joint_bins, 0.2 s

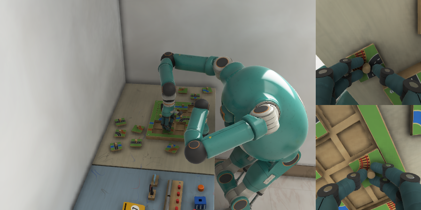R joints 96 66 -66 127 84 -88 38, 414 -148 36, 1 1 -100, 71 70 2, 2, tips 0 -10 146, 12 12 147, -12 8 147. L joints 102 37 -73 133 -101 96 63, 294 16 26, 0 0 -100, 58 -82 0, 14, tips 0 15 145, 12 -16 146, -12 -16 146. Torso joints 356. Base. Camera 755 1311 1199, -16 -81 -56, -98 21 -2

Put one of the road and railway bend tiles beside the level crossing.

127 127 127 128 126 129 128 0 128 128 128 128 128 128 128 128 128 128 128 128 128 127 128 128 12 128 126 128 128 130 128 128 130 128 128 128 128 128
